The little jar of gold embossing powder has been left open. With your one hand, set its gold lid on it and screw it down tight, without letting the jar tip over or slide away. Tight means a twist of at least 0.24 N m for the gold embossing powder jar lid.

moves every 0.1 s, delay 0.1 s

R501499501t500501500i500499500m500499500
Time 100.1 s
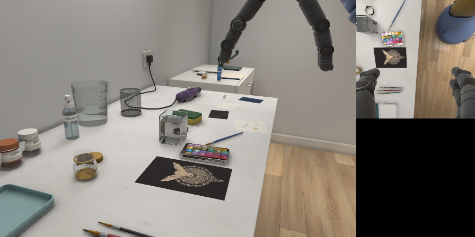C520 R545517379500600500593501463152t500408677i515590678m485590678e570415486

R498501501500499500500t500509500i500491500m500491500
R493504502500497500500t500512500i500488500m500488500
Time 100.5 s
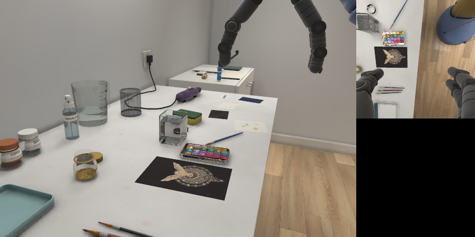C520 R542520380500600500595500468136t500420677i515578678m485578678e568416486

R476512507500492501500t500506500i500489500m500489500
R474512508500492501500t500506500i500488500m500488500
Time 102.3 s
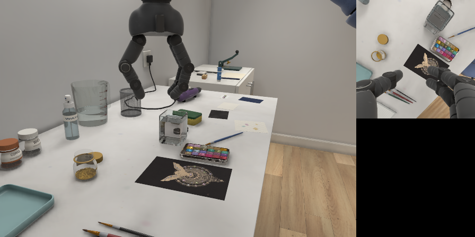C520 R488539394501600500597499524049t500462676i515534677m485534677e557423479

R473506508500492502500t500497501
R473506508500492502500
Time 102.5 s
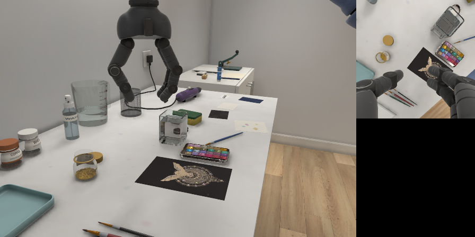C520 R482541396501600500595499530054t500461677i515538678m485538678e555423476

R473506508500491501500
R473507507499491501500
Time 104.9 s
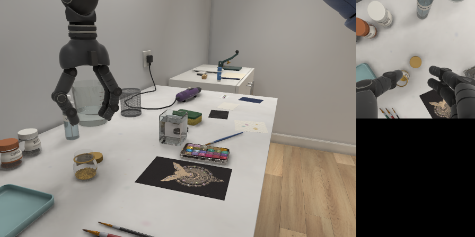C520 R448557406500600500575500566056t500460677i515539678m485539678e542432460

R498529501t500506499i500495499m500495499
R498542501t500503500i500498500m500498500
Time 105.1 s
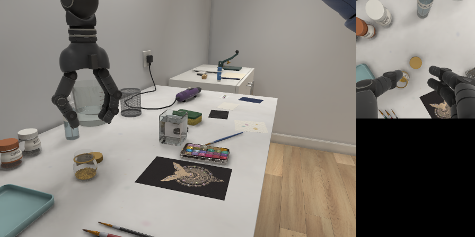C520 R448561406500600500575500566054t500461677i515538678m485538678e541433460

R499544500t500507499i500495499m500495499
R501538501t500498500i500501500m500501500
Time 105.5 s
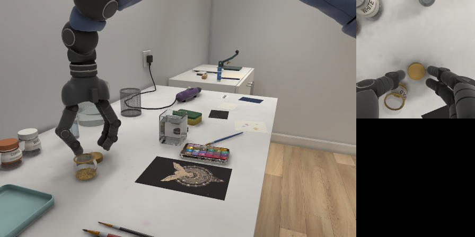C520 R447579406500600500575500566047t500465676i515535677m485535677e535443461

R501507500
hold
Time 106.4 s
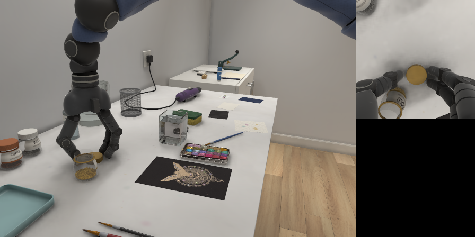C520 R447584406500600500575500566051t500462676i515536677m485536677e533447461

R501500500
Rt500505500
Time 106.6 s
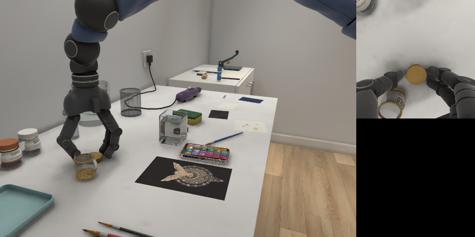C520 R447584406500600500575500566049t500464677i515535678m485535678e533447461

Rt500506500i500495500m500495500
R501500501t500506500i500495500m500494500
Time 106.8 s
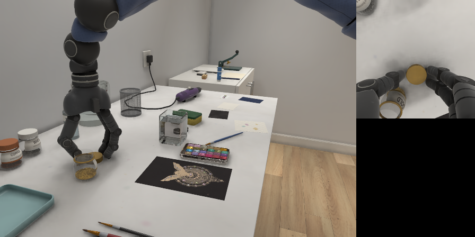C520 R447584406500600500575500566044t500467677i515534678m485534678e533447461

Rt500505500i500495500
Rt500502500i500499500m500499500
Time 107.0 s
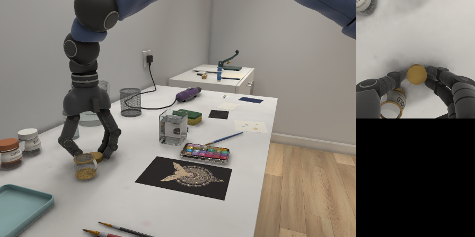C520 R447584406500600500575500566040t500469677i515532678m485531678e533447460

R501500500t500504498i500497499m500497499
R501499500t500506498i500496499m500496499
Rt500506498i500495499m500495499
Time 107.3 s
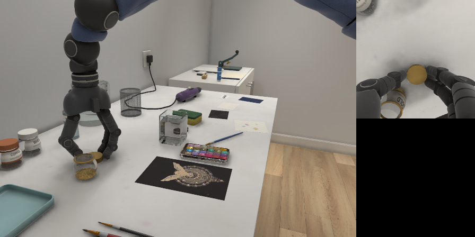C520 R447584406500600500575500566040t500470677i515532678m485531678e533447461

hold
hold
R501495500
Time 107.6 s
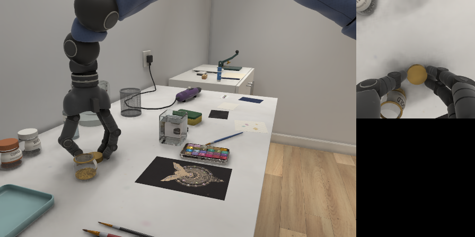C520 R447584406500600500575500566039t500470676i515532678m485531678e533447461

R501489500
R502480500
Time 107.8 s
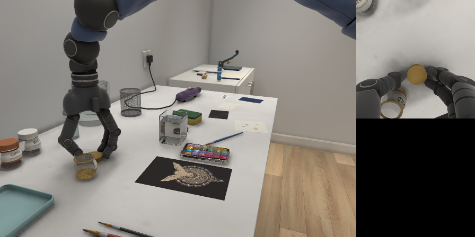C520 R447583405500600500575500566038t500470676i515531678m485531678e533446461

R502472500
R502464497
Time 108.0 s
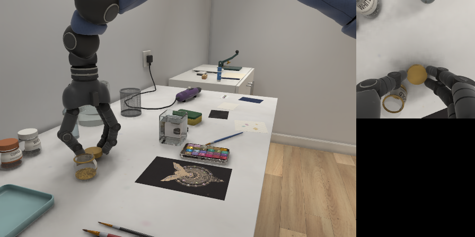C520 R447578405500600500575500566038t500470676i515531678m485531678e534444461

R502461491
R504469478
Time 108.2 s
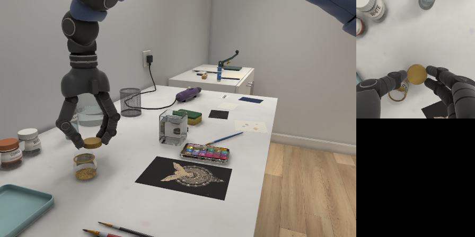C520 R447571404499600500575501566038t500470676i515531678m485531678e536440461

R506481468
R505493466
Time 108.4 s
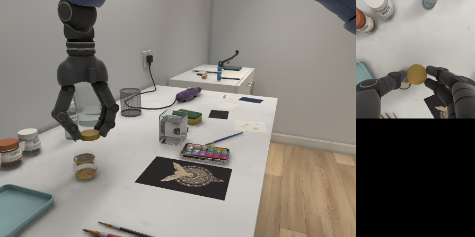C520 R448565399499600500575501566038t500470676i515531678m485531678e538437458

R504500470
R504503478
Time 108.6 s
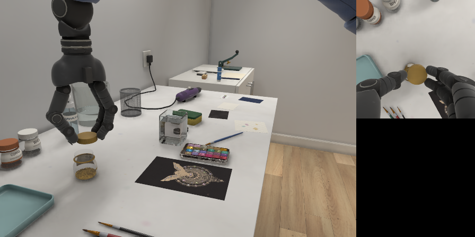C520 R448564391500600500575500566038t500470676i515531678m485531678e537436453

R504503485499500500500
R503502492
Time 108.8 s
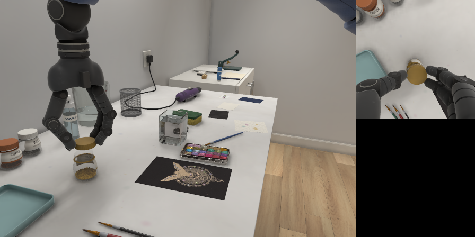C520 R449566387500600500575500566038t500470676i515531678m485531678e536437450

hold
R501499500
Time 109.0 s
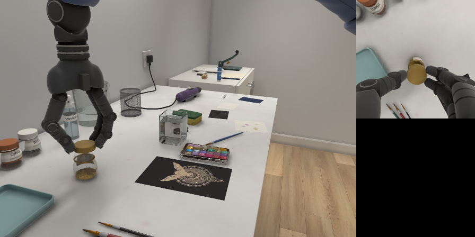C520 R449566386500600500575500566038t500470676i515531678m485531678e535438449

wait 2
R501498500
hold
R500499502
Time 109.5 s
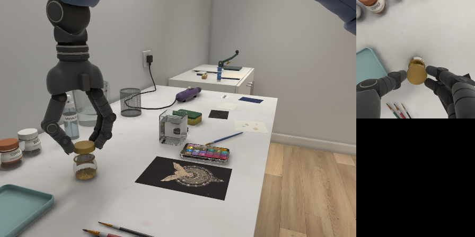C520 R449566385500600500575500566038t500470676i515531678m485531678e535438449

R499500504
R499501504
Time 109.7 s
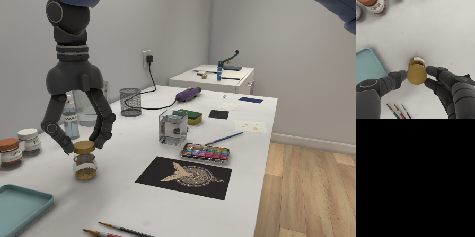C520 R449567386500600500575500566038t500470676i515531678m485531678e535438449

R499502502
R500503501
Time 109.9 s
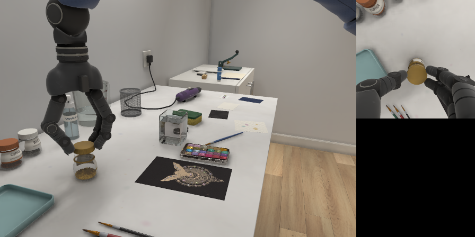C520 R448567386500600500575500566038t500470676i515531678m485531678e535438449

R501503501
R502503501
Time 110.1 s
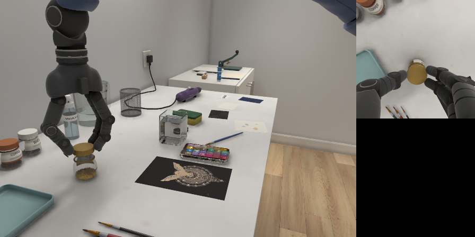C520 R448569387500600500575500566038t500470676i515531678m485531678e534439449

R501503500
R501504500
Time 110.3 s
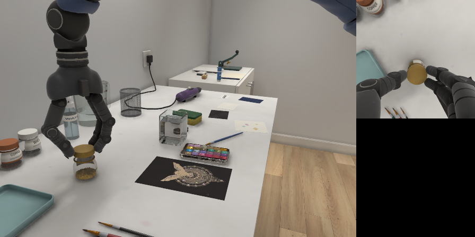C520 R448570387500600500575500566038t500470676i515531678m485531678e534440449

R501504500
R502504501
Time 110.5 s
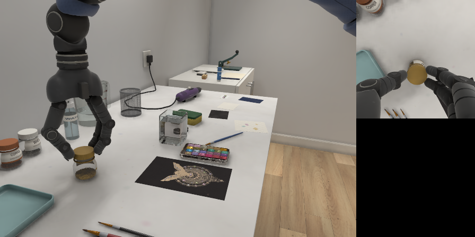C520 R448571386500600500575500566038t500470676i515531678m485531678e534440449

R502498501
R501497501
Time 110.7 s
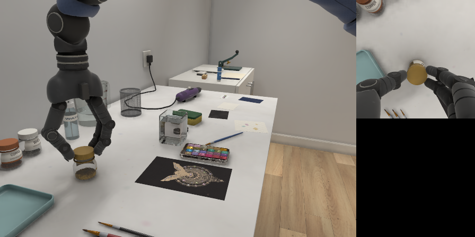C520 R448571386500600500575501566038t500470676i515531678m485530678e534440449

hold
hold
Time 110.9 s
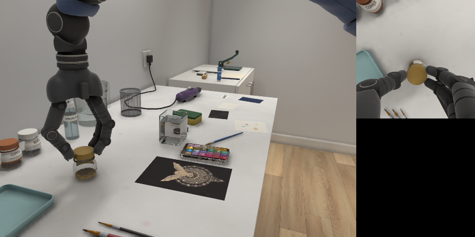C520 R448571386500600500575500566038t500470676i515531678m485531678e534440449

hold
hold
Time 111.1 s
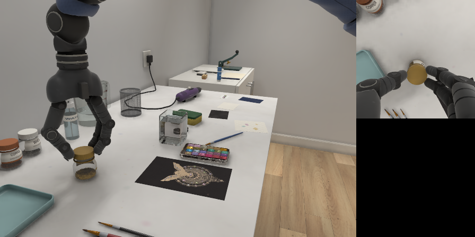C520 R448571386500600500575500566038t500470676i515531678m485531678e534440449

Rt500504499i500496499m500497499
Rt500502500i500499500m500499500
Rt500499500i500501500m500501500
Rt500498500i500502500m500502500
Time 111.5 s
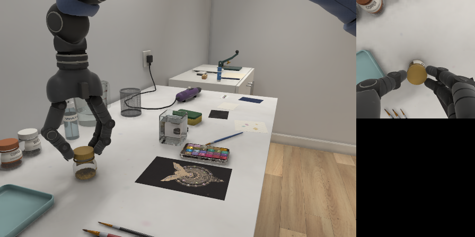C520 R448571386500600500575500566040t500469677i515532678m485532678e534440449

Rt500497500i500503500m500503500
Rt500497500i500503500m500503500
Rt500497500i500501500m500502500
hold
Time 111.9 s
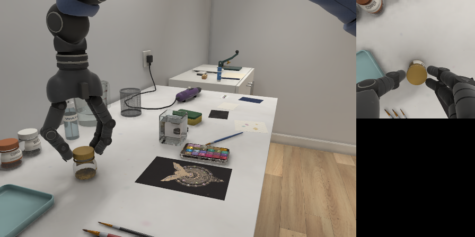C520 R448571387500600500575500566047t500465677i515535678m485534678e534440449

R502497500
R502493501
R502489502t500504500i500496500m500496500
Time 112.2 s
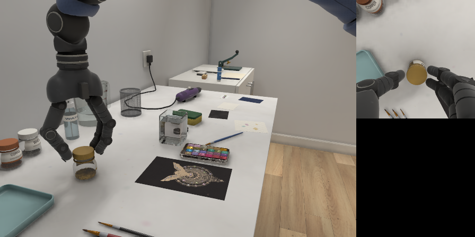C520 R448571386500600500575500566047t500465677i515535678m485534678e534440449

R501488502t500505500i500495500m500494500
R501490501500498500500t500505500i500495500
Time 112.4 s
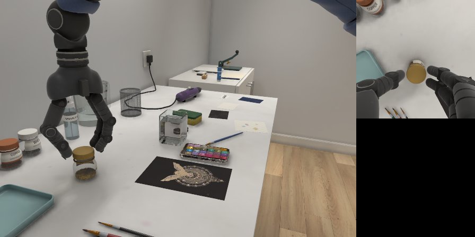C520 R448569387500600500575501566046t500466677i515534678m485534678e534439450

R501494500500482500500t500505500i500495500m500494500
R501498500500463500500t500502499i500498499m500498499
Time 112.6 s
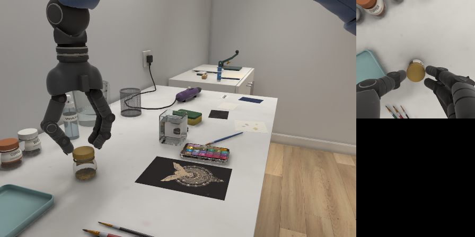C520 R448567387500600500574500567038t500469677i515530678m485530678e535438449

R502498500500454500500t500508498i500494499m500494499
R502497500499453501500t500502500i500498500m500498500
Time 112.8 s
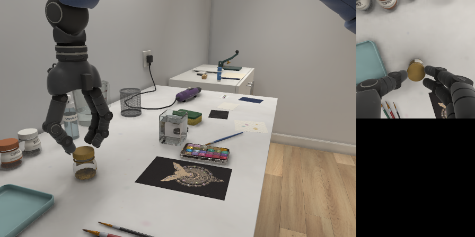C520 R448567387500600500554500584033t500472677i515528678m485527678e536435446

R502498501499453501500t500506499i500496499m500495499
R502498501500453500500t500498501i500500501m500501500
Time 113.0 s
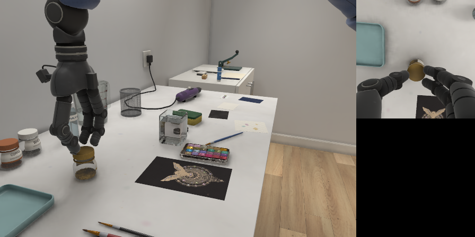C520 R448567387500600500522500598027t500475676i515525677m485525678e538431442

R502498500500453500500
R502498500499455500500m500502501
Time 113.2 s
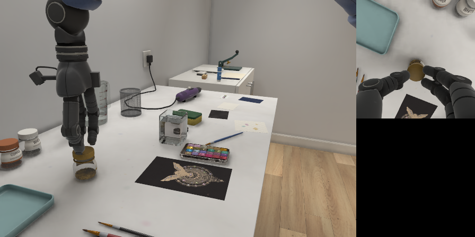C520 R448567387501600500486500599025t500476676i515524677m485523677e540427437

R502498502499471500500
R501498502500489501500t500499500
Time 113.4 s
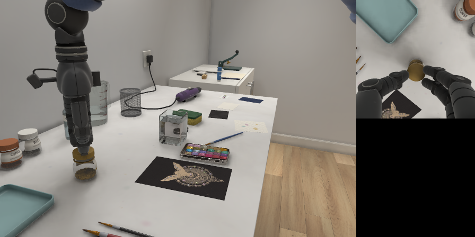C520 R449567387501600500453501589029t500474676i515525678m485525678e542424432

R501498501
hold
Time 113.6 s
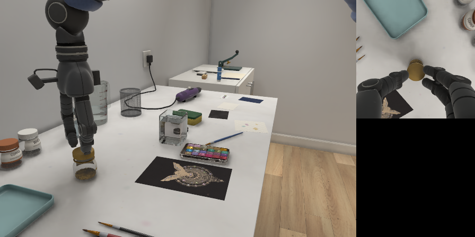C520 R449567387500600500445500583029t500474676i515525678m485526678e543423431

hold
R501503500
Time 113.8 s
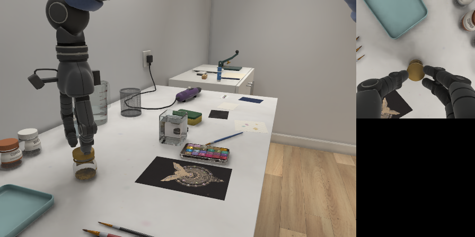C520 R449567387500600500445500583030t500473676i515525678m485526678e543423431

R501508500
R501510500
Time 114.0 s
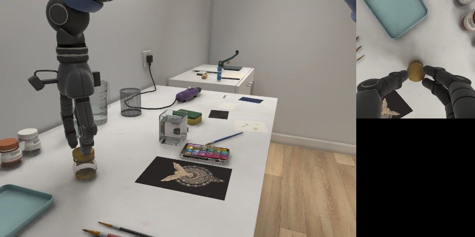C520 R449568387500600500445500584030t500473676i515525678m485526678e543424431

R502510500499501500500
R501513500499512500500
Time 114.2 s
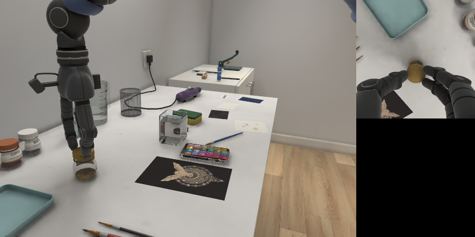C520 R449569387500600500445500584030t500473676i515525678m485525678e542424430

R501516501500525499500t500499501
R501518501500532499500
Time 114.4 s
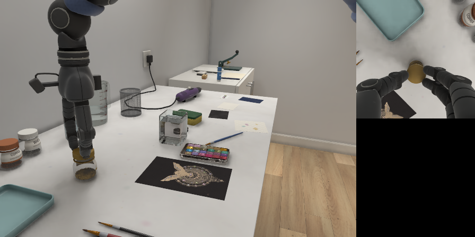C520 R449569387499600499456500590030t500473676i515526678m485526678e541426432

R501519501500534499500t500500501i500498500
R501520501500534499500t500503500i500495499m500496499
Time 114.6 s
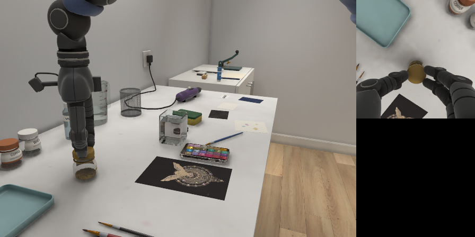C520 R448569387499600499479501598031t500474675i515527678m485527678e540428435

R501521501500534499500
R501521502500534499500m500495500
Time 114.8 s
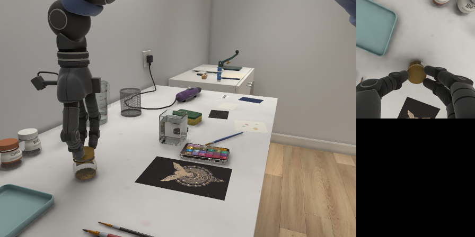C520 R448570386499600499503501600031t500474675i515527677m485528677e538431438

R501521502501534499500
R501521502501534499500
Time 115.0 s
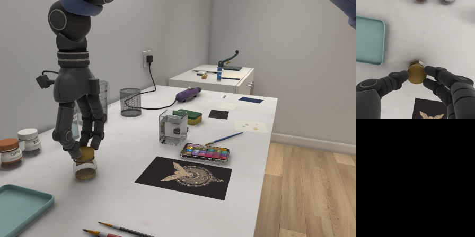C520 R448570387499600499528502596031t500474675i515527677m485528677e537433442

R501521501501534499500
R501521502500534499500
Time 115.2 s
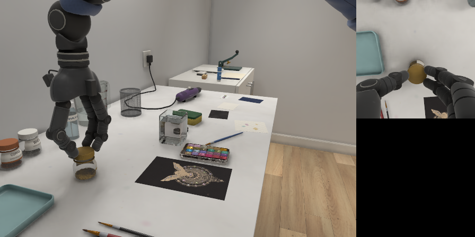C520 R448570386499600499551501586031t500474674i515528677m485528677e535436444

R502521502500534499500
R502522502501534499500
